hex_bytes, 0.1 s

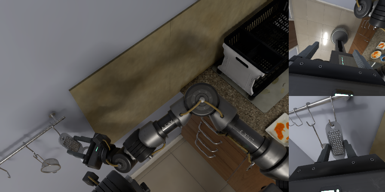R -319 964 332, -93 22 31, 31 -1 95, 44. L -101 775 94, 0 100 0, 77 0 63, 110. Camera 1407, -6 88 47, 100 7 0

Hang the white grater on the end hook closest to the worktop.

7ED80984A7A98DE804AFE800800800800800800000
